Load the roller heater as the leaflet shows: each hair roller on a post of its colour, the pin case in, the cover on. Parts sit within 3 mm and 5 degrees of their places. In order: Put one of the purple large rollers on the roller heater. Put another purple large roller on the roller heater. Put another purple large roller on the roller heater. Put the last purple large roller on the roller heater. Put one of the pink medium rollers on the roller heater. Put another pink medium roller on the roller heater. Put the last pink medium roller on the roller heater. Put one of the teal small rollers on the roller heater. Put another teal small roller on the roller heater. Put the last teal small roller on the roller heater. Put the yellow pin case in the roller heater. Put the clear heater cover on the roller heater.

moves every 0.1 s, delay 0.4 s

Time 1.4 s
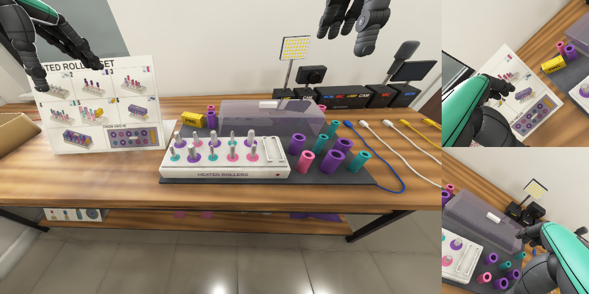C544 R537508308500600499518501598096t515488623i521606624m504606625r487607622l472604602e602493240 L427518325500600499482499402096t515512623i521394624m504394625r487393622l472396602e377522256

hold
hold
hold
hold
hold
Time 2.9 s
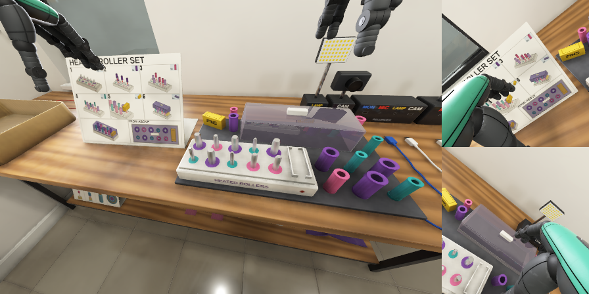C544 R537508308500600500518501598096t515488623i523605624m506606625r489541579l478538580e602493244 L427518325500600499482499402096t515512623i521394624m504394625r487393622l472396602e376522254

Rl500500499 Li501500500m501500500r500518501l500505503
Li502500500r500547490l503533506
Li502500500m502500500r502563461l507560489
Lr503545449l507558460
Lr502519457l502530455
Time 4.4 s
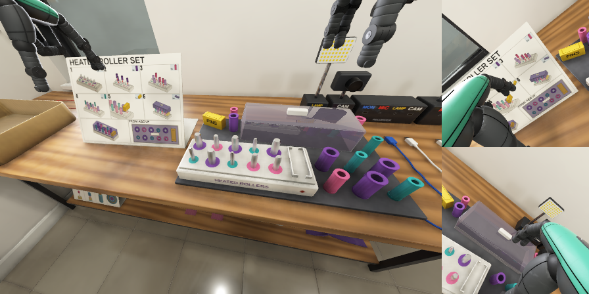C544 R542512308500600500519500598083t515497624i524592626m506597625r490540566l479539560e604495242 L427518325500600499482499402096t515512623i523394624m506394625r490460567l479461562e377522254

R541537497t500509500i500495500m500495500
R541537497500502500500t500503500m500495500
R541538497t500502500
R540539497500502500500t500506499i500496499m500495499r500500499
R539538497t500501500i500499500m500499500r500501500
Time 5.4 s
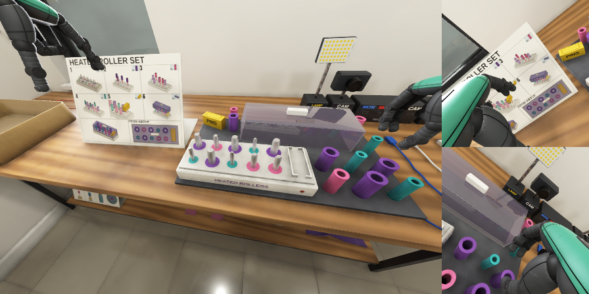C544 R584551305499600500524500597039t515520624i524574625m506574625r490540566l479539560e625523214 L427518325500600499482499402096t515512623i523394624m506394625r490460566l479461560e376522254

R502503500
hold
hold
hold
hold
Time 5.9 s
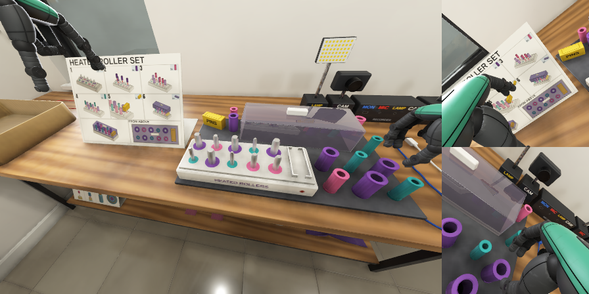C544 R592561304500600500526500597041t515518624i524575626m506575625r490541566l479539560e626528206 L427518325500600499482499402096t515512623i523394624m506394625r490460566l479461560e376523254

hold
R499499500
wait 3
R501505500
R502510500
R502515500500501500500
R501517500
R501517500
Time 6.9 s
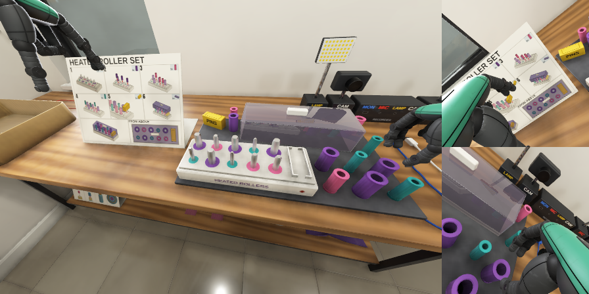C544 R592561304500600500526500597041t515518624i524575626m506575625r490541566l479539560e626528206 L427518325500600499482499402096t515512623i523394624m506394625r490460566l479461560e376522254

R500515499
R500512499
R500508500
R500504500
hold
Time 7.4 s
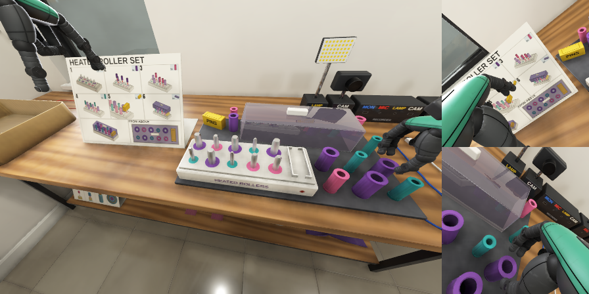C544 R593568305500600500527500596041t515518624i524575626m506575625r490541566l479539560e626529205 L427518325500600499482499402096t515512623i523394624m506394625r490460566l479461560e376522254

hold
hold
Rt500505500i500494500m500495500
hold
Ri500494500m500495500
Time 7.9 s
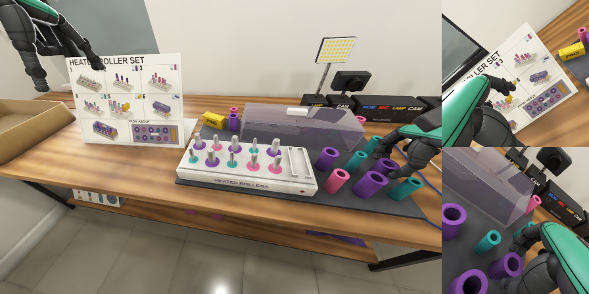C544 R593572304500600500527500596041t515518624i524575626m506575625r490541566l479539560e626530204 L427518325500600499482499402096t515512623i523394624m506394625r490460566l479461560e376523254

Rt500504500i500494500m500495500
Rt500499500i500498500m500495500
Rm500495500
Rt500502500i499496499m500499500
Rt500508499i499495499m500499499r500500499l500500499
Rt501511499i499494499m500498499r500500497l501500497
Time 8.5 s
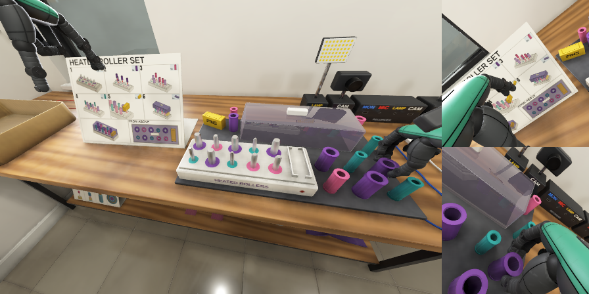C544 R593572304500600500527500596031t515522624i524568626m506568625r490541566l479539560e626530204 L427518325500600499482499402096t515512623i523394624m506394625r490460566l479461560e376523254

Rt501510498
R500494500m500496499r500500497l501501497
R500484500t501509498i499493498r500500497l501501497
R499472500501499500500
R496464500r500500497l500500498
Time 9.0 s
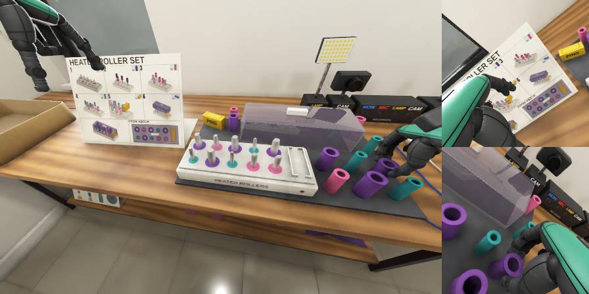C544 R593572304500600500527500596029t515523625i524567626m506567625r490541564l479539558e626530204 L427518325500600499482499402096t515512623i523394624m506394625r490460566l479461560e376522254

R488461503500498500500t501510498r500500497l500500498e500488513
R475464507500496500500l500500498e498482523 Le500497498
R462469510500495500500t501511498r500501497l500501498e496481531
R455477511499495500500e494481535 Le501501500
R452482513499495500500l500501499e491480537
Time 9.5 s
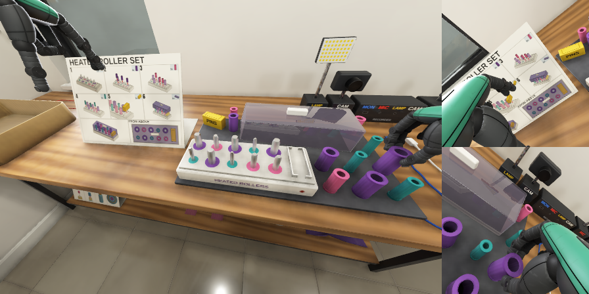C544 R592560305500600501526499597029t515522624i524567626m506566625r490540560l479540554e626529206 L427518325500600499482499402096t515512623i523394624m506394625r490460566l479461560e376523254

R451485514500494500500t501512498r499501499l500501499
R451488513501494500500m500496498
R450490513501494500500r500501499
R449492513500495500500i499493498r500501499
R449495513500495500500e476482536
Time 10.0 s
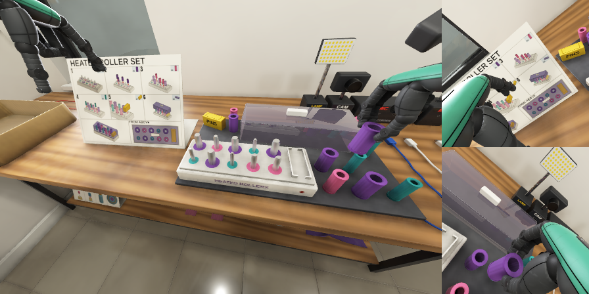C544 R571547310500600500517500599029t515522624i524567626m506566625r490541557l479541551e623519221 L427518325500600499482499402096t515512623i523394624m506394625r490460566l479461560e376522254

R453498512500494501500
R458499511501494501500
R467501509501496501500
R477504506500497500500
R487505503500497500500
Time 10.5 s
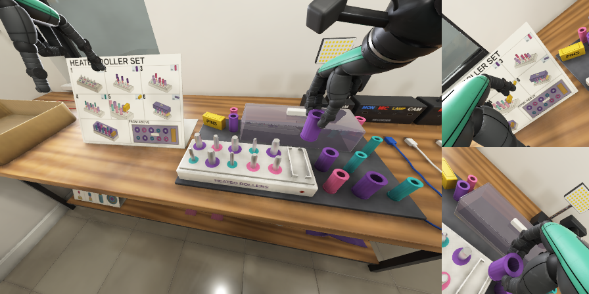C544 R545543317501600500507500600029t515523624i524567625m506566625r490543556l478542551e613510241 L427518325500600499482499402096t515512623i523394624m506394625r490460566l479461560e376522254

R495503501
hold
hold
hold
R499502501499500501500
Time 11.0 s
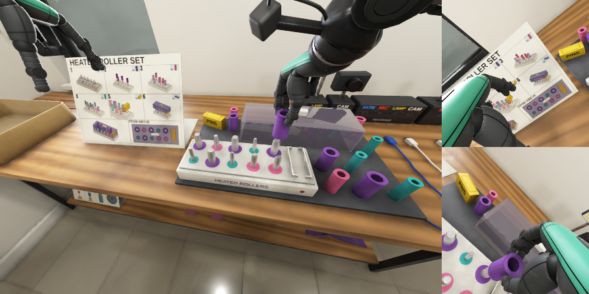C544 R532545321500600500500500600029t515523624i524567625m506566625r490543556l478542551e605507251 L427518325500600499482499402096t515512623i523394624m506394625r490460566l479461560e376522254

R499506502498500501500
R499509502
R500512500t502513498
R500517499
R500520500
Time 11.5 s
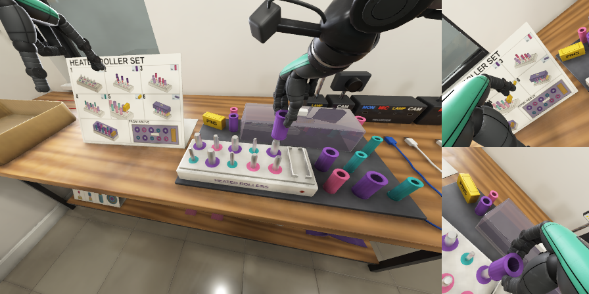C544 R532545321499600499500501600029t515523624i524567625m506566625r490543556l478542551e605508251 L427518325500600499482499402096t515512623i523394624m506394625r490460566l479461560e376522254

R500522500
R500522500
R501517500
R500511500
hold
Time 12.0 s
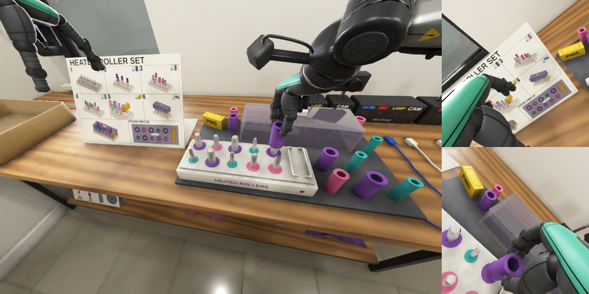C544 R531554321499600498500502600028t515523625i524567626m506566625r490543556l478542551e605511252 L427518325500600499482499402096t515512623i523394624m506394625r490460566l479461560e376522254

R500501500
hold
hold
Rt501509498i500495499m500497499 L509499504500497499500t500497501i501506501m500503500
R500499500t500503500i500498500m500499500 L519500509501493498500t500492501i501511501m500508500
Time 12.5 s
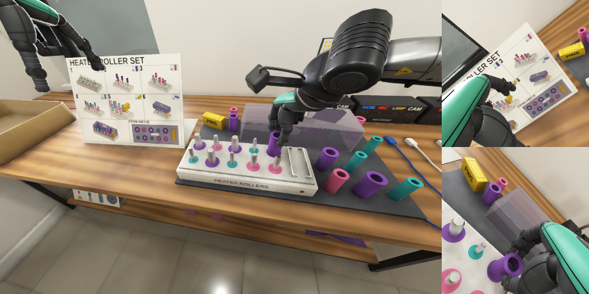C544 R531560321499600498500502600028t515523625i524567626m506566625r490543556l478542551e606514253 L427518325500600499482499402096t515512623i523394624m506394625r490460566l479461560e376522254

Rt500499500i500501500m500501500 L532505516501490497500t500488501i500514501m500512500
Rt500499500i499501500m500501500 L541511520502488496500t500488500i500512500m500512500
Rt500498500i500502500m500502500 L547515523502488496500t500489500i500511500m500512500
R501497500t500498500i500503500m500503500 L548517523502489496500t500488500i500511500m500512500
R504489499t500495500i500506500m500506500r500499501l500499501e502492495 L547519523502490496500t500486500i500512500m500512500
R510481498500498500500t500497500i500506500m500506500r500497503e506492490 L547520522502490497500t500488500i500506500m500512500
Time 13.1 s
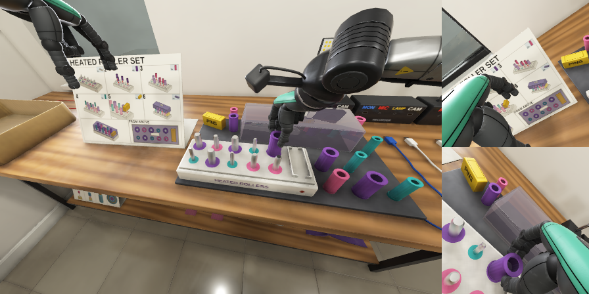C544 R531560321499600498500502600031t515521625i524568626m506567625r490543556l478542551e606514253 L436519330503600500492500400082t515502624i524408626m506404625r490460566l479461560e379521259

R524480495500496500500t500499500r500498506l501498505 L547520522502490497500t500496500i500505500m500505500
R540486492501495500500l501499504 L547520522503490497500t500497500i500503500m500505500e531496528
R552498491501494500500 L547522522503490497500t500497500e532498526
R554509491501493500500r500500502l501498503 L546523521503490497500t499500500m500501500e537498526
R550518491500493500500r500500502l501499503 L545525521502490497500t500492499i500505499m500504499r500500498l500499499
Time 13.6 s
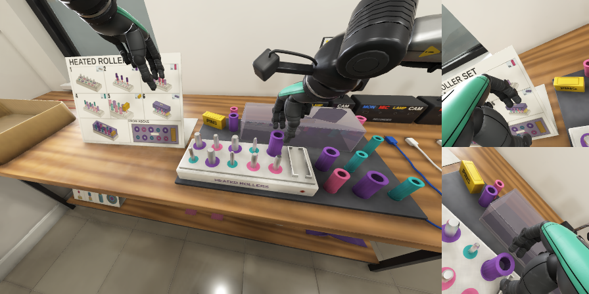C544 R534555321499600499498501600042t515517625i524575626m506574625r490540558l478541552e607512251 L461529342509600504512503401047t515484624i524423626m506422625r490460566l479461560e391518275

R542520493500494500500r500500502 L544526522503490497500t500499500i500500499m500501500r500500499
R529519495500496499500r500500502 L543528521503489497500t501494499i500502499m500503499
R518516497500497499500r500500502l500500501 L541529520503490497500t500502500i500497500m500499500r500500501l501500501
R508509498l500500501 L536530517503491498500
Rl500500501 L528530514503492498500i500498501e531508509
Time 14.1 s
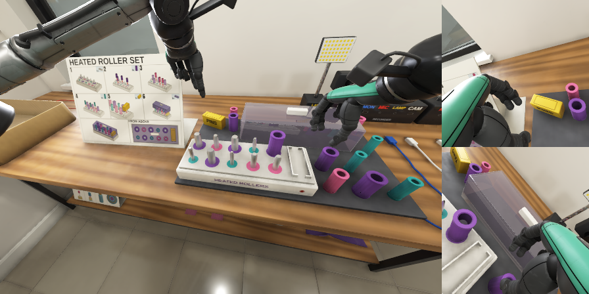C544 R559557317499600500487500599042t515518625i524576626m506575625r490540563l479538558e620519231 L484541354512599509530505405038t515480624i524428625m506426625r490460565l478461559e409517289

L518525509502493498500
L509518504502495499500
L503511501
hold
hold
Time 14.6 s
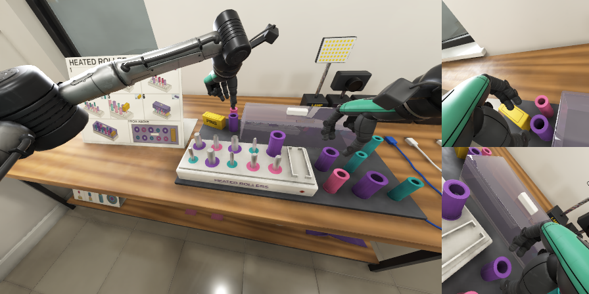C544 R566563316500600500483500599042t515518625i524576626m506575625r490540566l479539559e623524224 L503557363514598516546508411040t515480624i524425625m506426625r490460566l479461560e429522297

hold
hold
hold
L499498500
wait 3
L500509501500500499500
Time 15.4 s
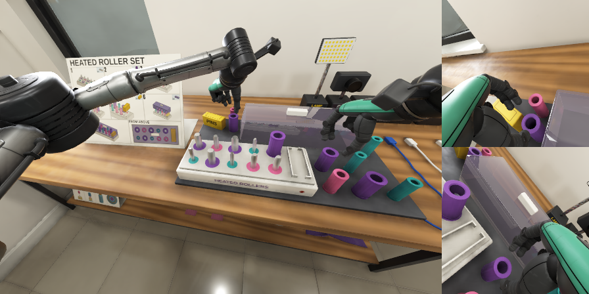C544 R566563316500600500483500599042t515518625i524576626m506575625r490540566l479539559e623524224 L504561364514597518548509413040t515481624i524425626m506426625r490460566l479461560e432524298

L500518502
R500500500 L500523502
L500523501
L500519500
L500514499
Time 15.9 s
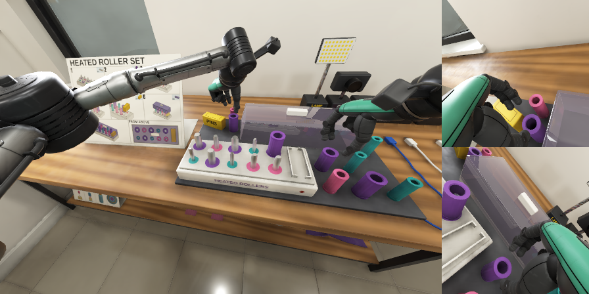C544 R566563316500600500483500599042t515518625i524576626m506575625r490540566l479539559e623524224 L504561364514597518548509413040t515481624i524425626m506426625r490460566l479461560e432524298

L500506499
Le500497500
hold
hold
Lt500498501i500503500m500502501
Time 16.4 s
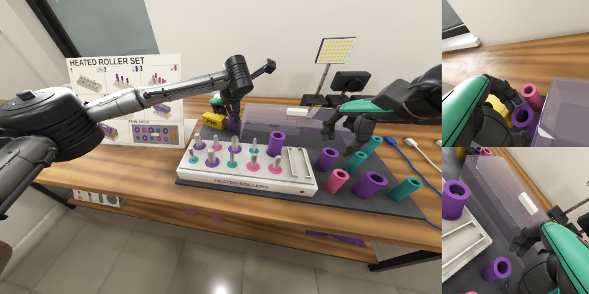C544 R566563316500600500483500599042t515518625i524576626m506575625r490540566l479539559e623524224 L504572364514597518548509413040t515481624i524425626m506426625r490460566l479461560e431529298

Lt500495501i500505500m500504501
Lt500495500i500505500m500505500
Lt500494500i500506500m500506500
Lt500499500i500501500m500506500
Lm500505500
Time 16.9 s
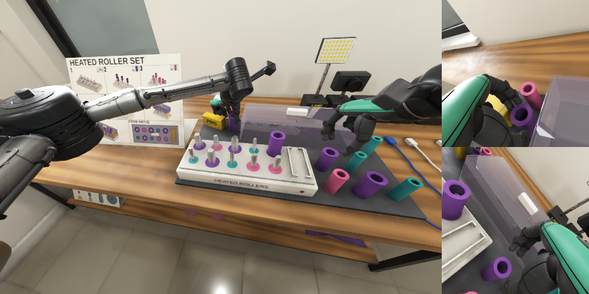C544 R566563316500600500483500599042t515518625i524576626m506575625r490540566l479539559e623524224 L504572364514597518548509413038t515480624i524427626m506427625r490460566l479461560e431529298

Lm500506500
Lm500506500
Lt500495499i500503499m500501499
L500500500t501490498i499505499m500502498r500500498l500500498
L499498499t501487497i499506499m500502498r500500497l500500497
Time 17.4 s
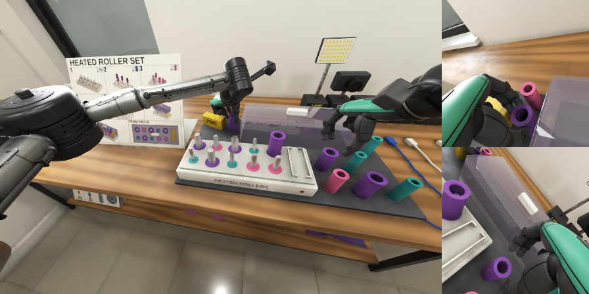C544 R566563316500600500483500599042t515518625i524576626m506575625r490540566l479539559e623524224 L504572364514597518548509413030t515477625i524429626m506435626r490460566l479461560e431529298

L496489496500503500500
L492477491500507500500m500504499r500500497l501500497
L483468480500512500500i499507499r500500497
L475464471500516500500l501499498
L469464464500518500500m500504498r500500497l500500498e448488479
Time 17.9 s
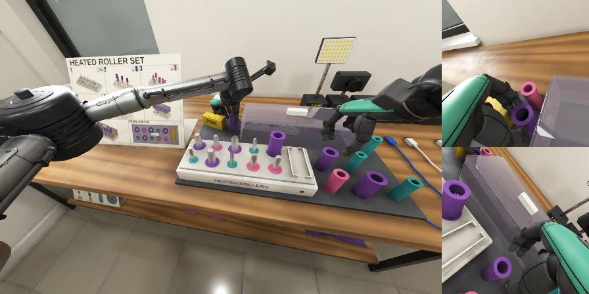C544 R566563316500600500483500599042t515518625i524576626m506575625r490540566l479539559e623524224 L504572364514597518548509413027t515475624i524430626m506437625r490460564l479461558e431528298

L467467462500518500500t501488497l500500498e448490474
L466471460499518500500i500507498r500499497l500500498e450495470
L466474460499519501500l500499498e452498466
L469480462499519501500r500499498l500499498
L473485468499517500500
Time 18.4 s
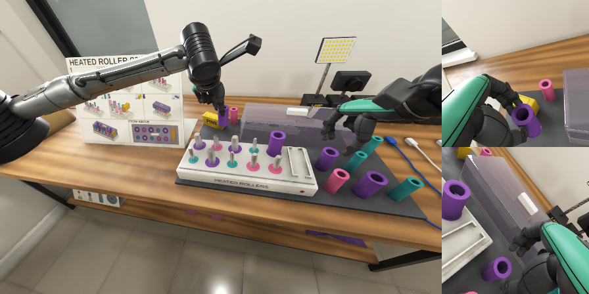C544 R566563315500600500483500599042t515518625i524576626m506575625r490540566l479539559e623523224 L493555351519597514525509404026t515475624i523430626m506437625r490460560l479460554e413523292

L482493478499513500500t501489498r499499499l500499499
L490500488499509500500
L496502495
Lr500498499
hold
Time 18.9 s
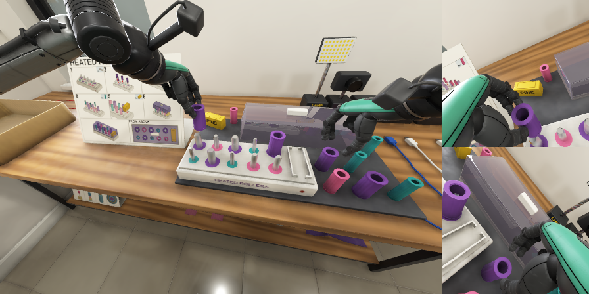C544 R566563316500600500483500599042t515518625i524576626m506575625r490540566l479539559e623524224 L478545333522597508495509401026t515474624i524430625m506437625r490459557l479459552e390523276

hold
R500506500 L499502501499500497500
R500512501 L497506503498500494500
R500517500 L497510503
R499516500 L499512501
R500513500 L501516499
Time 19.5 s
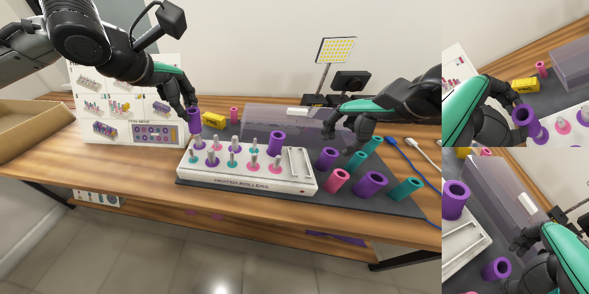C544 R566563316500600500483500599042t515518625i524576626m506575625r490540566l479539559e623524224 L476545330522597506489508401026t515475624i524431625m506437625r490457556l478458551e387524272

R500509500 L500520500
R500505500 L499521500
L500521500
L500516500
L500511500
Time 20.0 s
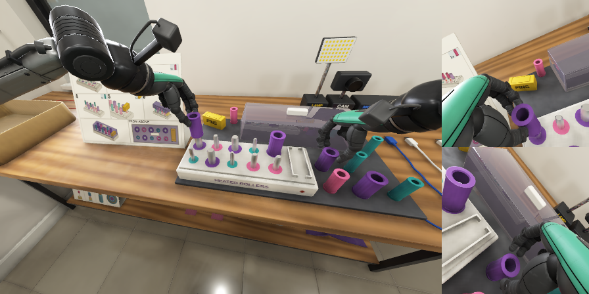C544 R566570316500600500483500599042t515518625i524576626m506575625r490540566l479539559e623526224 L476551331527596504490507401026t515475624i524431625m506437625r490457556l478458551e385527269

hold
Lt502488497i498507498
hold
hold
Rt500507499i500493499m500495500 L500500500t501494499i500504500m500502500
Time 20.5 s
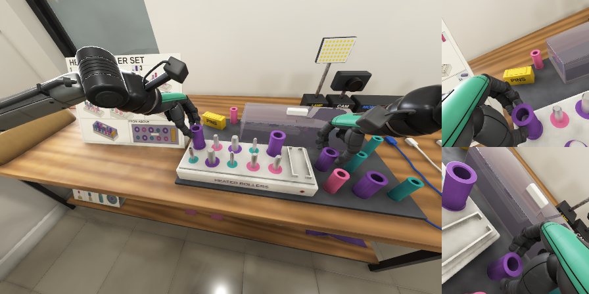C544 R566572316500600500483500599042t515518625i524576626m506575625r490540566l479539559e623526224 L476560331527596504490507401026t515475624i524431625m506437625r490457556l478458551e383530268

Lt499500500i501500500m500500501
Rm500495500 Lt500501500i501499500m500499500
Rt500501500i500496500m500495500 Lt500502500i500499500m500498500
Rt500499500i499501500m500495500 Lt500502500i500498500m500497499
Rm500495500 Lt500503500i500497500m500497500
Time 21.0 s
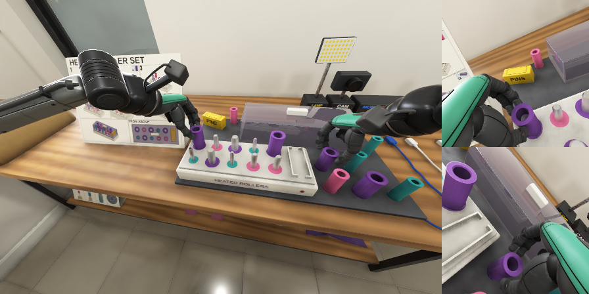C544 R566572316500600500483500599040t515519625i524574626m506574625r490540566l479539559e623526224 L476560331527596504490507401026t515475624i523430625m506437625r490457556l478458551e383530268

Rt501503500i499499500m500500499 Lt500505500i500495500m500491500r500501504l500501501
Rt501509499i500496500m500499499r500500499l500501499 Lt500503500i500497500l501502505
Rr500500497l501500497 Li499500500r500502507l500501504
Rt500506499 Lr500500504l500501503
R500493499t500506499i499496499m500497499r500500497l501500497 L497495500500500501500r500500503l500500502
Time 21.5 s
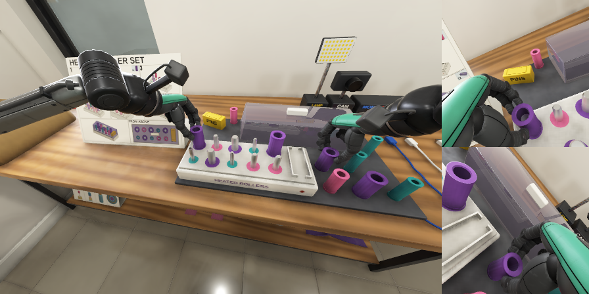C544 R566572316500600500483500599032t515521624i524570625m506567626r490540566l479539559e623526224 L476560331527596504490507401032t515478625i524428625m506434625r490457556l478458551e383530268

R499483499t500507499i499495499m500496499r500500497l500500497 L491488501499500503500r500500502
R495469500 L481481503499500506500l500500502
R488458500t501509498i500495499m500496499r500500497l500500498e496484509 L470477505499500508500r500500502e494490491
R478454499r500501497l500501498e493479515 L462476506499500509500r500501501l500500502
R468457498m500496499 L458476507498500510500r500501501
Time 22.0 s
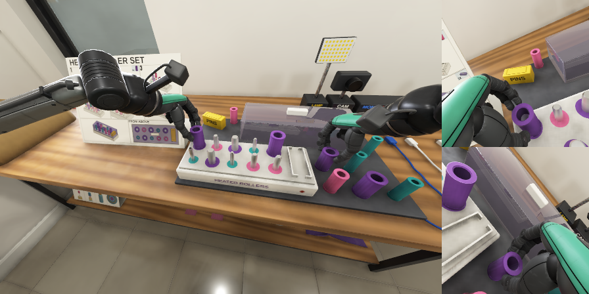C544 R566571316500600500483500599030t515523624i524569626m506568625r490540563l479539556e623526224 L476560331527596504490507401040t515481625i523426625m506426625r490458563l478460556e383530268

R459463499t501509498i499495499r500501498 L459478507498499510500r500501501l501500501
R454469499r500501498l500501499 L464482507499499510500
R451475499t501510498i499494499 L472486506499500508500
R449479499r499501499l500501499e475476530 L481490503499500506500
R447484499t501511498m500495499r499501499l500501499 L489494501499500504500
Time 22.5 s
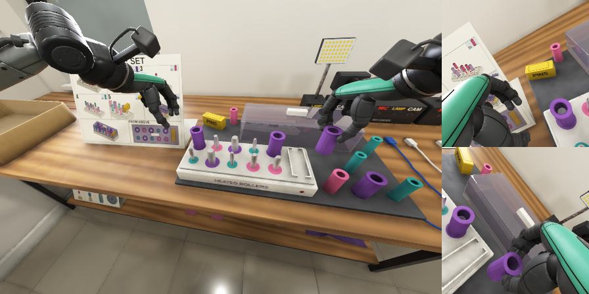C544 R558552316500600500484500599029t515524624i524569626m506567625r490541558l479540553e620518230 L460549334514599502489503401040t515481625i523426625m506426625r490459565l478460559e381526264

R446487499
R445491498m500495498r500501499 L499499500500500501500
R445495498
R445499499e461483524
R445503499501499501500t501512497i499493498 L500500500
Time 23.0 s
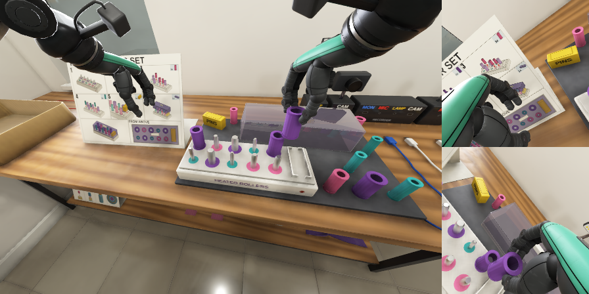C544 R532539315500600500483500599029t515524624i524569626m506567625r490542556l478541551e608507246 L446543336501600500489500401040t515481625i523426625m506426625r490460566l479460559e380525262

R449508499
R456514499
R469518499
R482518499
R492512500
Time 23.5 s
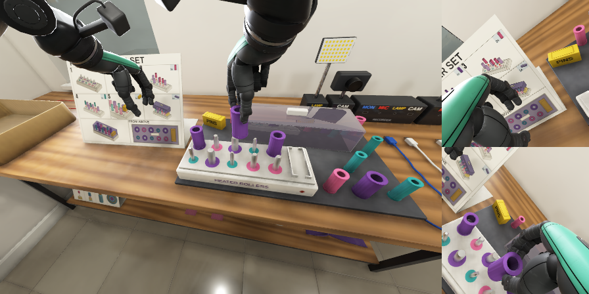C544 R504537314500600500483500599029t515524624i524568626m506567625r490543556l478542551e588498260 L446542336500600500489500401040t515481625i523426625m506426625r490460566l479460559e380525262

R498506500
hold
hold
R500499499
hold
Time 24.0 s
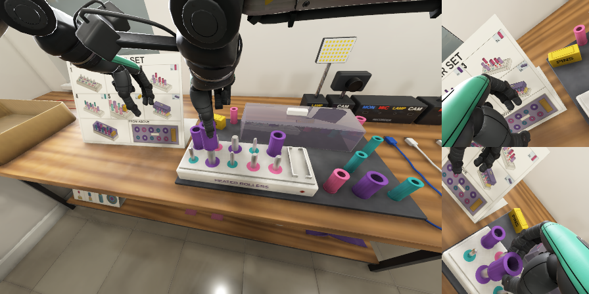C544 R489545314500600500483500598028t515524624i524568625m506566625r490543556l478542551e577499267 L446543336500600500489500401040t515481625i523426625m506426625r490460566l479460559e380525262

hold
R500499499
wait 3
R501502500
R500506500501500501500
R500509500
R500511500
R500515500
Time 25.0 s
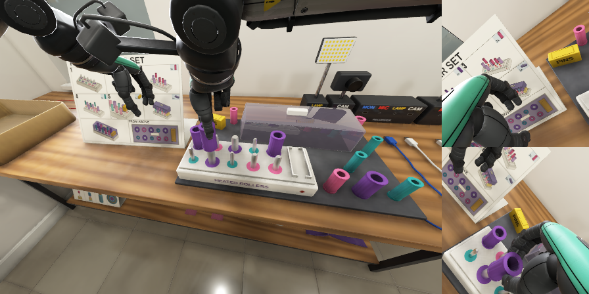C544 R489545314499600500483500598028t515524624i524568625m506566625r490543556l478542551e577499267 L446543336500600500489500401040t515481625i523426625m506426625r490460566l479460559e380525262

R500519500
R501521500
R501520500
R500516500
R500510500
